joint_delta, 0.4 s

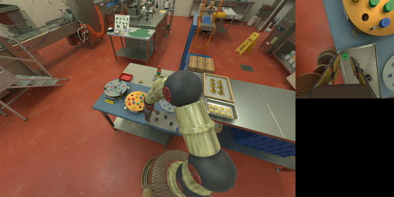R joints -21 10 38 103 0 29 -39, 475 168 932, 1 0 -100, 87 -50 1, 36. Torso joints 280. Camera 52 192 1764, 61 -2 -79, -2 -100 0

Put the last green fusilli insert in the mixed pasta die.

R502528515487500471499500
